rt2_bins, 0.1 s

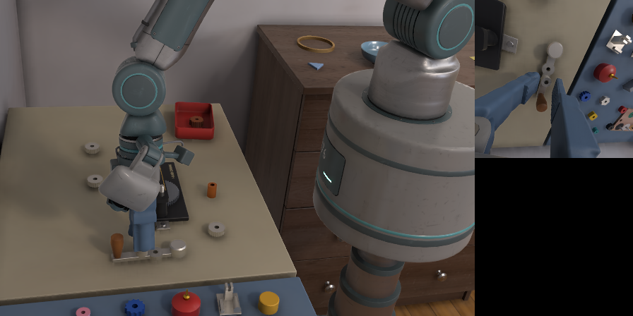R 528 263 41, -4 22 -98, -17 96 22, 26. Base. Camera 523 991 652, -15 -84 -52, -99 11 10

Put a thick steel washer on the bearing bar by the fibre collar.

0 128 128 125 128 128 128 180 128 128 128
